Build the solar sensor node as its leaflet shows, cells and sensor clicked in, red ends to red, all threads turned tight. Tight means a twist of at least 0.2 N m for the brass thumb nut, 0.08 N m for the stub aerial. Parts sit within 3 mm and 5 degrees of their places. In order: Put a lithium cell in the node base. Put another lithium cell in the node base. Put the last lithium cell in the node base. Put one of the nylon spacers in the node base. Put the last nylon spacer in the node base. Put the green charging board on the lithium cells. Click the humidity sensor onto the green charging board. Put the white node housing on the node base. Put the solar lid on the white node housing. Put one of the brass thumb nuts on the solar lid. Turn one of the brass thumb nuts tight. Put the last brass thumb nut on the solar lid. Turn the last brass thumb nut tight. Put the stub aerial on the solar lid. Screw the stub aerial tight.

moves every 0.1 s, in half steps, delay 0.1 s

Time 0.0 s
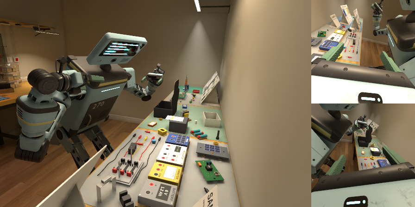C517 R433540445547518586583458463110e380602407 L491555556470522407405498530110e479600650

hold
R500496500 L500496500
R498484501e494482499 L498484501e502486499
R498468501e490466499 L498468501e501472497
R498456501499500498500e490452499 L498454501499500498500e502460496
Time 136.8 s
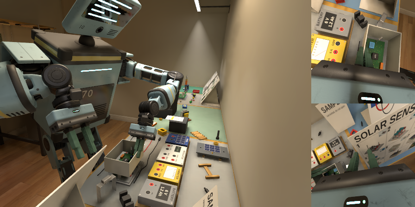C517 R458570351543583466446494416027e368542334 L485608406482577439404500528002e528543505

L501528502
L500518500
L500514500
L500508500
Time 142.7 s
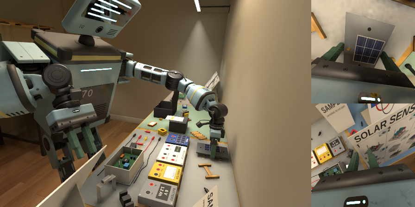C517 R458570351543583466446494416027e368542335 L579624453501600500528499596110e528541504

L500502500500500500460
L500502500500500500460
L500502500500500500490
L500502500500500500490
L500502500500500500490
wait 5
L502486499
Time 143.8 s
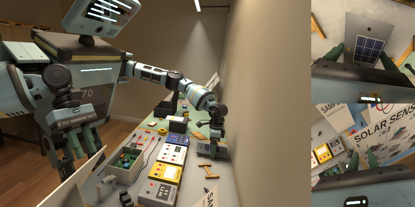C517 R458570351543583466446494416027e368542335 L579624453501600500528499596105e528541504

L500468500e507472508
L495446498500496500500
L483436494500492500500
L458434486500482500500
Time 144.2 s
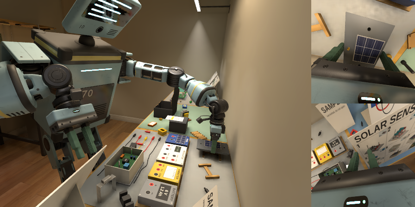C517 R458570351543583466446494416027e368542334 L578616453501600501526499597105e529536506

L432438480500472500500
L420440476501468502500
L418440477501466502500
L414446474501464502500
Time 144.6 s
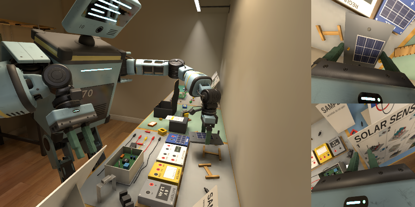C517 R458570351543583466446494416027e368542335 L564602449501600501506499600105e530525514

L412452472499464503500
L407460470498464501500e496460500
L405468471500464500500
L402480470501464502500
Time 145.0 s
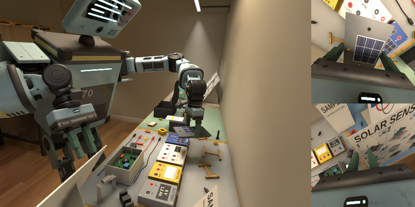C517 R458570351543583466446494416027e368542335 L545593443501600500479500598105e530516516

L402488470501466502500
L401494468500466500500
L401498468500466500500
L402500470500466500500e488482453
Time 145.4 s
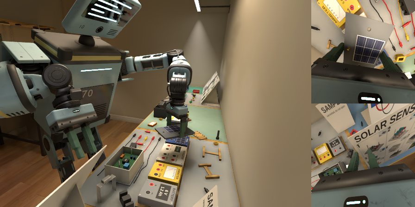C517 R458570351543583466446494416027e368542335 L523591436501600501454500589105e529511510

L402500470501464502500e486484448
L402500470499464503500e482486445
L400502471498466501500
L402500470500466500500
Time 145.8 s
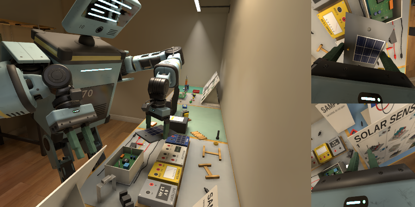C517 R458570351543583466446494416027e368542335 L502591430501600500433500574105e526508499

L401506468500466500500
L401508468500466500500
L402510470500466500500
L403512472500464500500
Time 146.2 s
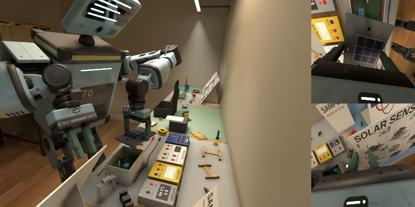C517 R458570350543583466446494416027e368542335 L481593423501600500416501555105e519507484

L405516471498466501500e452502428
L412520472498470501500
L426524475500474500500
L453528484500482500500
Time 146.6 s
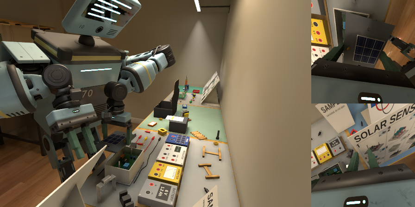C517 R458570351543583466446494416027e368542335 L461597417501600500406501533105e510508469

L480530493
L496518500
L501506502
hold
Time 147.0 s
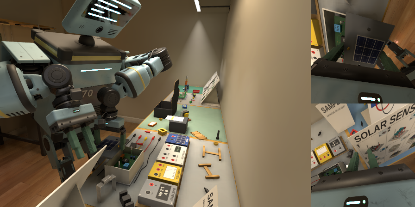C517 R458570351543583466446494416027e368542335 L456601415501600500404501528105e505511463

L500500500
L504500499
L522500496
L544502491
L559504485
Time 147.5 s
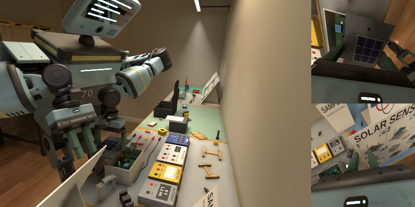C517 R458570350543583466446494416027e368542335 L458602415501600500404501528105e506512464

L562504484
L557502486
L543502489
L522504496
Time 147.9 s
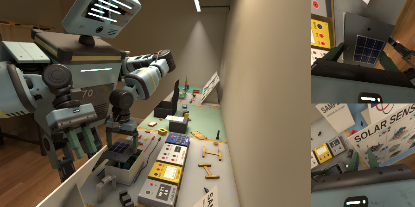C517 R458570351543583466446494416027e368542335 L471603412501600500404501528105e511514468

L506508500
L500514500
L499516498
L500516500e499504498
